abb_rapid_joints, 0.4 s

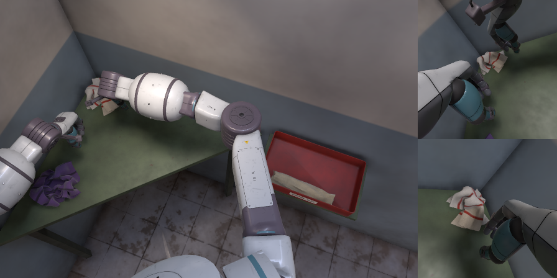R joints 106 22 -88 70 53 -73 55, 921 -55 79, -13 -12 -98, 99 -5 -13, 30, tips 21 33 153, 30 83 155, 6 83 155. L joints 104 45 -85 97 62 -61 41, 814 140 112, -7 0 -100, -95 30 7, 30, tips 21 -33 153, 30 -83 155, 6 -83 154. Torso joints 453. Base. Camera 111 -87 1286, 40 -16 -90, -38 -92 0
T_ROB_R: MoveAbsJ [105.9,21.5,-88.1,70.5,53.4,-72.6,54.5], vmax, fine, tool0;
T_ROB_R: g_MoveTo 29.9;
T_ROB_R: Set_thumb [21.3,32.7,153.1];
T_ROB_R: Set_index [29.6,82.9,154.8];
T_ROB_R: Set_middle [5.7,83.0,154.6];
T_ROB_L: MoveAbsJ [104.0,44.5,-84.8,96.9,61.5,-60.7,40.7], vmax, fine, tool0;
T_ROB_L: g_MoveTo 29.7;
T_ROB_L: Set_thumb [21.4,-33.0,153.2];
T_ROB_L: Set_index [29.8,-82.9,154.7];
T_ROB_L: Set_middle [5.9,-83.4,154.1];
Set_torso [452.8];
Set_base [0.0,0.0,0.0];

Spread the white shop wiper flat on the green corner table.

T_ROB_R: MoveAbsJ [105.7,19.5,-87.9,66.7,53.1,-71.5,53.1], vmax, fine, tool0;
T_ROB_R: g_MoveTo 30.2;
T_ROB_R: Set_thumb [21.3,32.8,153.5];
T_ROB_R: Set_index [29.6,83.1,154.9];
T_ROB_R: Set_middle [5.7,83.4,154.8];
T_ROB_L: MoveAbsJ [104.0,44.7,-84.8,96.9,61.6,-60.6,40.6], vmax, fine, tool0;
T_ROB_L: g_MoveTo 30.7;
T_ROB_L: Set_thumb [21.5,-32.4,153.4];
T_ROB_L: Set_index [29.8,-83.4,154.9];
T_ROB_L: Set_middle [5.8,-83.1,154.1];
Set_base [-0.1,0.1,0.0];
